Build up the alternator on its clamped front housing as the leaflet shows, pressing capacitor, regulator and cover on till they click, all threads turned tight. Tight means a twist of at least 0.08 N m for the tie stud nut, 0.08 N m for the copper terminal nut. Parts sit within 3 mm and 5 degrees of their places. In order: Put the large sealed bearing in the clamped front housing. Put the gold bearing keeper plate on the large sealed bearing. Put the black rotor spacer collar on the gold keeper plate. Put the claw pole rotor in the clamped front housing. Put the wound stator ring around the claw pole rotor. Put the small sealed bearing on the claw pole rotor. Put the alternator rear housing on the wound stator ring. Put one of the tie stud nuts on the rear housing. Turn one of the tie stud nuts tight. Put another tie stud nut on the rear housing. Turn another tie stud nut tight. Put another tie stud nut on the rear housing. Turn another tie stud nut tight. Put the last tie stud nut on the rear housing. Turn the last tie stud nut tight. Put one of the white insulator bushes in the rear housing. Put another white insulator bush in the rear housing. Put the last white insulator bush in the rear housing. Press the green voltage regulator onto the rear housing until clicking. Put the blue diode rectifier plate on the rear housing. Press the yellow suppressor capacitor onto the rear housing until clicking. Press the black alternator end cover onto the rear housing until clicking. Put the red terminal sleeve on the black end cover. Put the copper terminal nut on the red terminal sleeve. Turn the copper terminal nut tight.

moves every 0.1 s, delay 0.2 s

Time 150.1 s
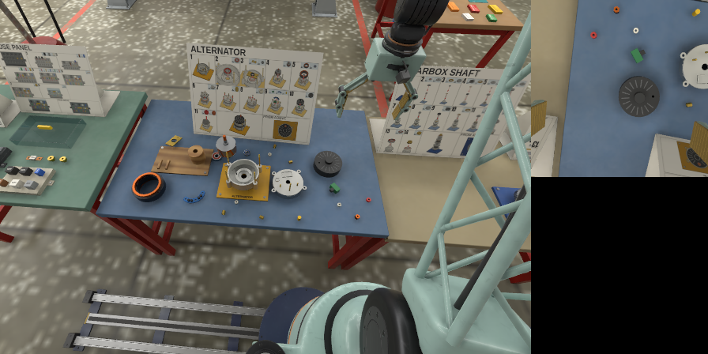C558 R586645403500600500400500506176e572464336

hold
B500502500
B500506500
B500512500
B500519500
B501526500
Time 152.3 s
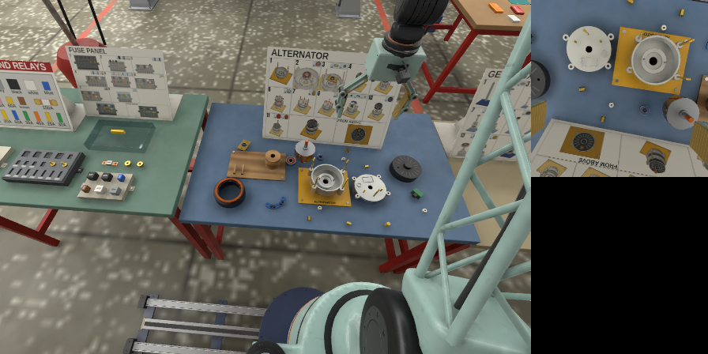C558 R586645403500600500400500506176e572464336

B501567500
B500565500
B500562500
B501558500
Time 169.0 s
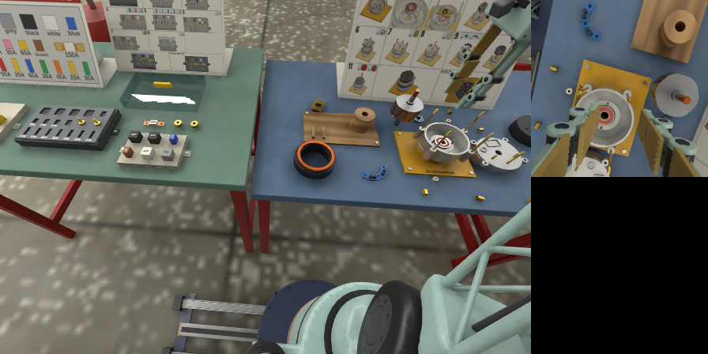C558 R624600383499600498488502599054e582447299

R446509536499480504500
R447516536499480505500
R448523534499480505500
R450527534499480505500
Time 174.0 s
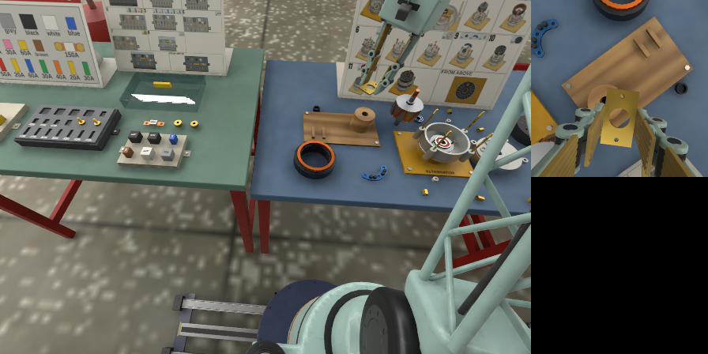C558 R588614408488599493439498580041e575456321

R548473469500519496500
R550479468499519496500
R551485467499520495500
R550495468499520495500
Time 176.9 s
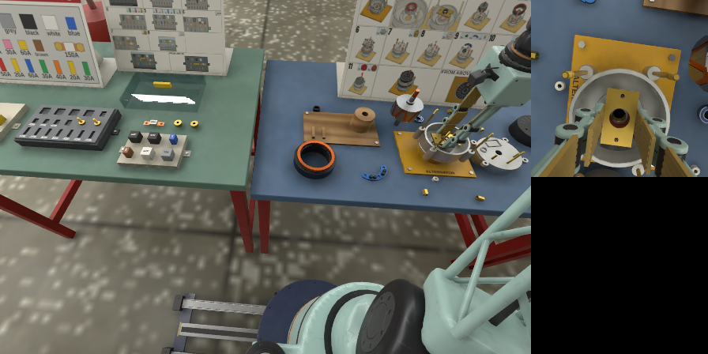C558 R640638374500600500507500600041e601459315

R500505500
R500504500
hold
R500500500500500500500
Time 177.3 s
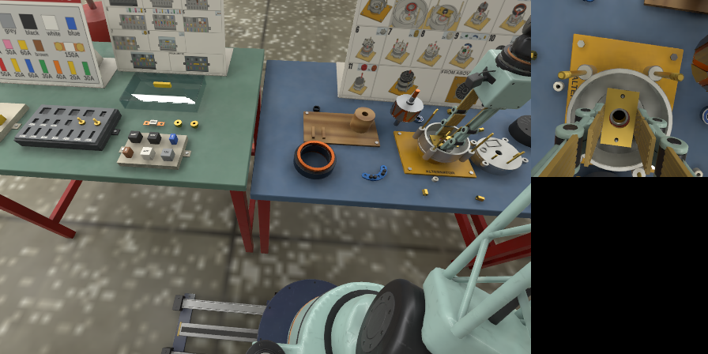C558 R640639374500600500507500600041e602459316

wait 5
R500500500501500500510
R500500500501500500508
hold
hold
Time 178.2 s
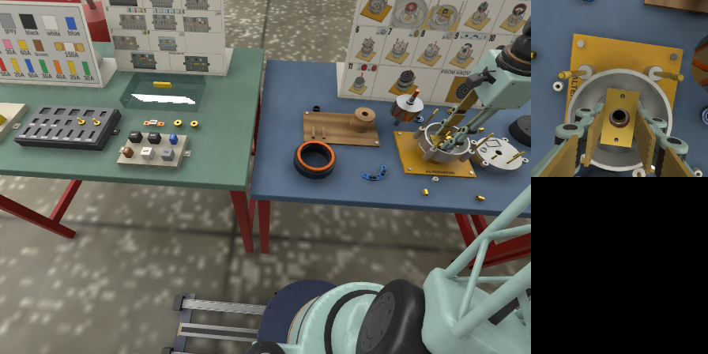C558 R640639374500600501507499600041e602459315

hold
hold
hold
hold
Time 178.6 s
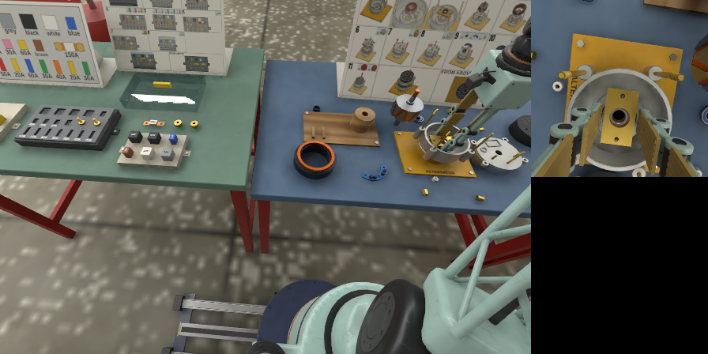C558 R640639374500600501507499600049e602459315

R500494500
R500486500
R499473501500499500500
R497463505500498500490
R492454512499496500500
R487451520499492500500
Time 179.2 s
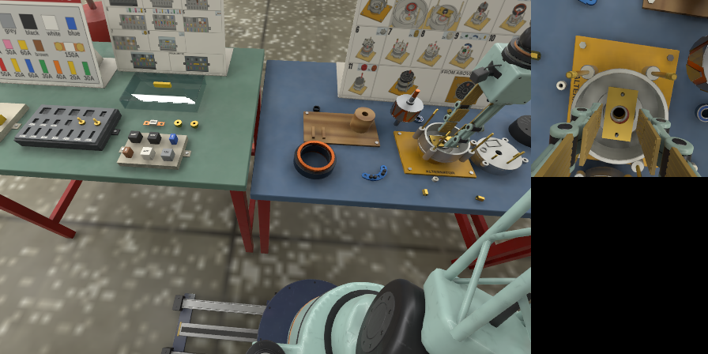C558 R640631374500600501506499600049e597455309

R480455531499488500500
R473462538499484501500
R466473546499481501500
R461481548500478501500
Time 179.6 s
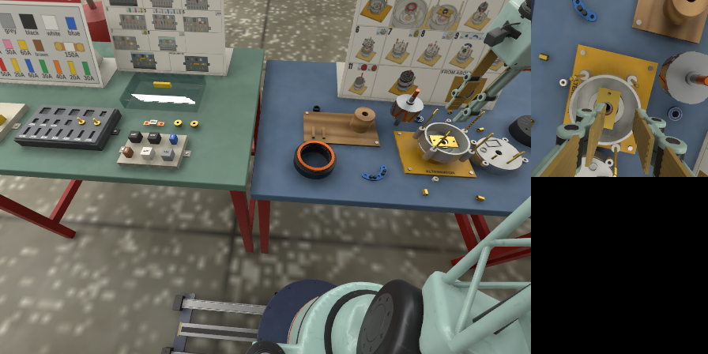C558 R633611384501600501493500600039e588450306

R456490548500476501500
R454497547501475501500
R451504545501474501500
R448509541501474502500
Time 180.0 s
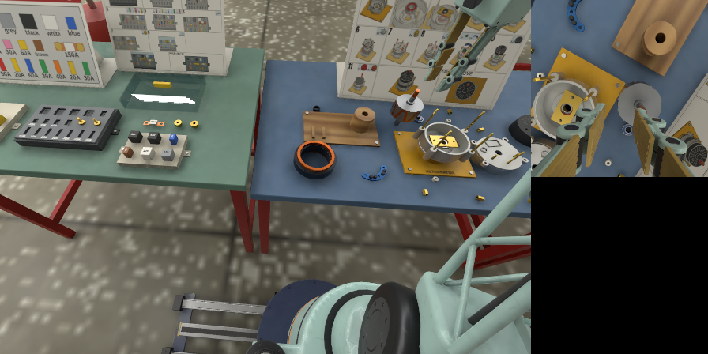C558 R615604405501600499458501591039e580453314

R446515537501473502500
R445519532502473502500
R443523526502473501500
R443527522502474501500
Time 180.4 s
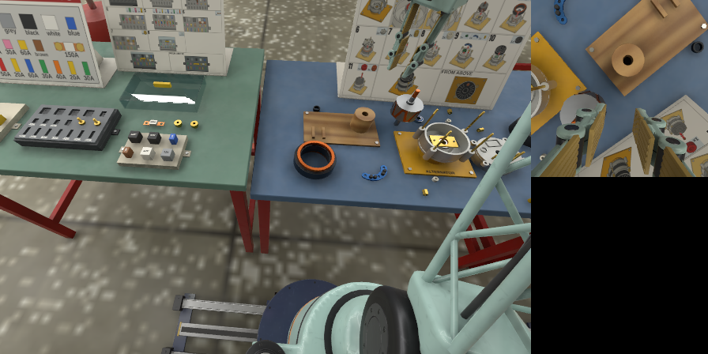C558 R596608419501600498430502572039e571458326

R443532517501474502500
R444534512501475502500
R447537507501477502500
R451539503502479502500
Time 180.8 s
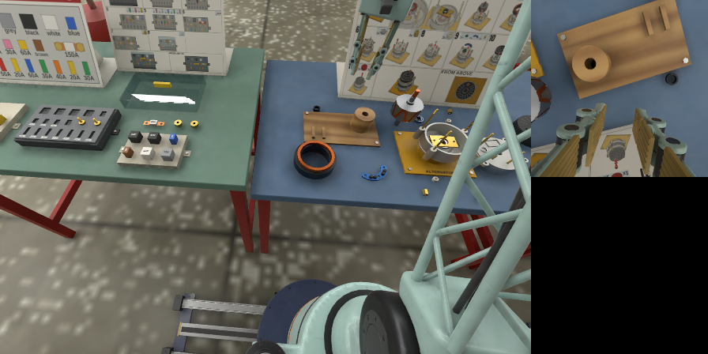C558 R573619427502600499409502541039e561464336

R459540500502482502500
R467537499501486502500
R477533498501490502500
R485530499501494502500
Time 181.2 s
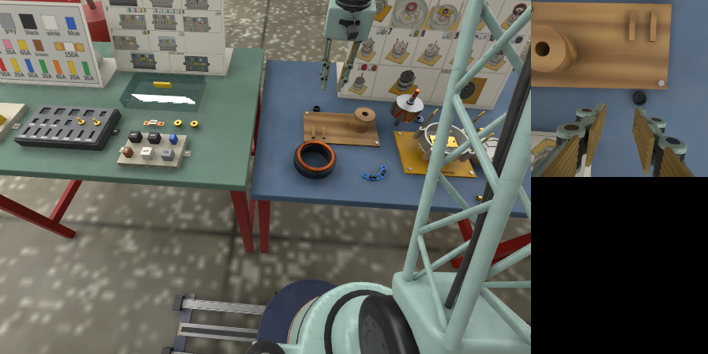C558 R554635428502600500401502514039e552469344

R492521498
R496514500500499501500
R499506499
hold
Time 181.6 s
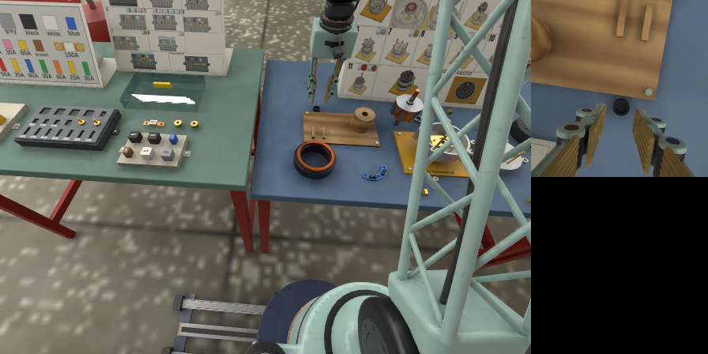C558 R548646428501600500400501506039e550473349

hold
hold
R500505500
R500509501
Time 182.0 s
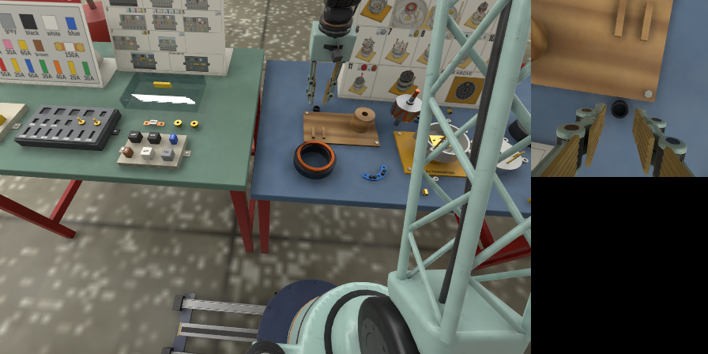C558 R548647428501600500400501506039e550474349

R501514501
R501515501501500501500
R500512500
R500508500501500500475
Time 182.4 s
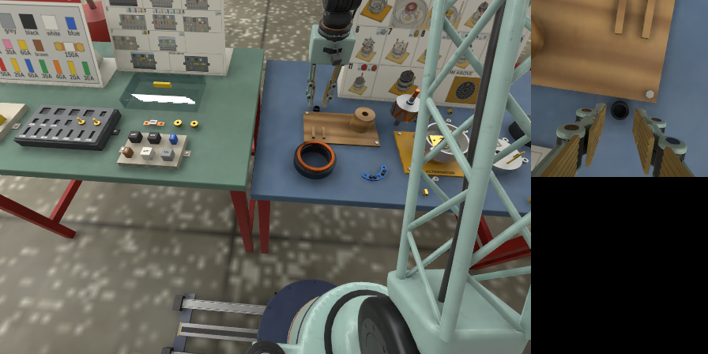C558 R549651428500600500400500506039e551476352

R500503500500500500500
hold
hold
hold
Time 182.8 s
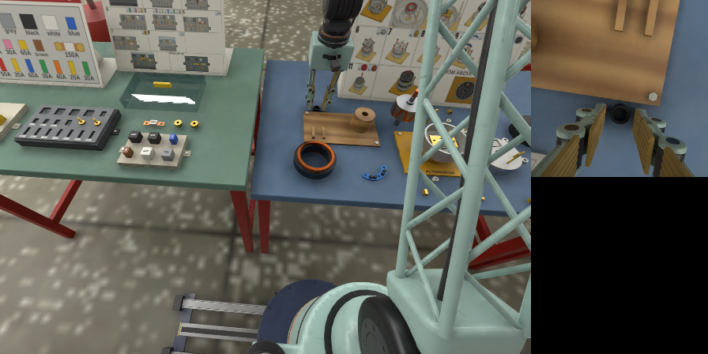C558 R549654428500600500400500506030e551477353

hold
hold
hold
R500494500
R500487500
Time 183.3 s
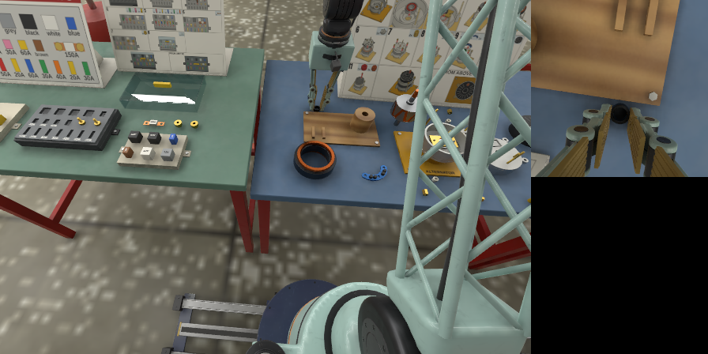C558 R549654428500600500400500506024e551477353

R503475498500499500500
R507465495500497500500
R518456489500494500500
R528453483499491500500
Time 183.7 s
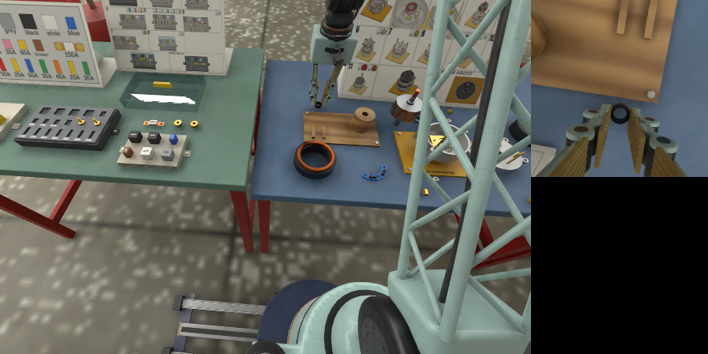C558 R550644427500600501400500504024e552472347

R537455479499489500500
R541458475498487500500
R545463473498486499500
R547466472498485499500
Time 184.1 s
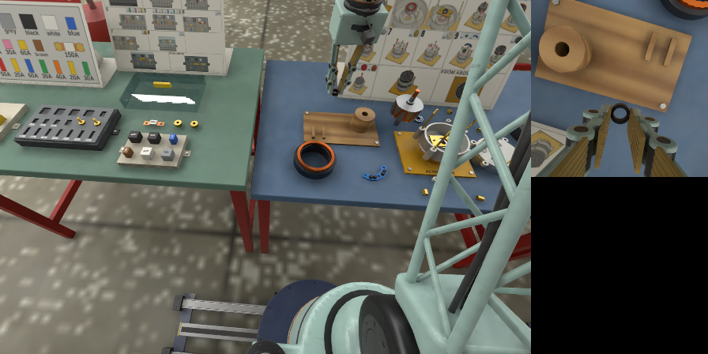C558 R564625419499600502401499488024e559460331

R549470471498484498500
R550473470498484498500
R551476469498484498500
R553479468498483498500
